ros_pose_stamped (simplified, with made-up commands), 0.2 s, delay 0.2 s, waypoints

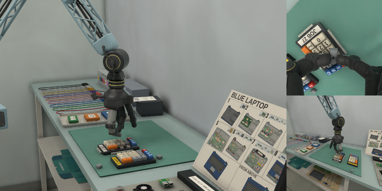R 526 -313 62, -1 0 -100, 79 62 0, 8, tips 0 -18 159, 30 110 168, 0 13 161, -30 110 168. Camera -206 -1581 561, 54 81 -24, 83 -56 -1
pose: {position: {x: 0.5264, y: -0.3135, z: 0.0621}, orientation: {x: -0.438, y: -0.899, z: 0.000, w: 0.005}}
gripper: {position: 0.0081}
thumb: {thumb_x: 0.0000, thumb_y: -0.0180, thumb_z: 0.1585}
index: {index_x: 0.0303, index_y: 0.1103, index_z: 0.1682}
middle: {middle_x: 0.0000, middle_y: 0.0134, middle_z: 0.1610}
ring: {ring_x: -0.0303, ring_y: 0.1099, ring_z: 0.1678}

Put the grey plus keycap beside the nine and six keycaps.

pose: {position: {x: 0.5215, y: -0.3420, z: 0.0622}, orientation: {x: -0.267, y: -0.964, z: -0.003, w: 0.004}}
gripper: {position: 0.0000}
thumb: {thumb_x: 0.0000, thumb_y: -0.0151, thumb_z: 0.1566}
index: {index_x: 0.0303, index_y: 0.1102, index_z: 0.1682}
middle: {middle_x: 0.0000, middle_y: 0.0085, middle_z: 0.1587}
ring: {ring_x: -0.0303, ring_y: 0.1098, ring_z: 0.1679}
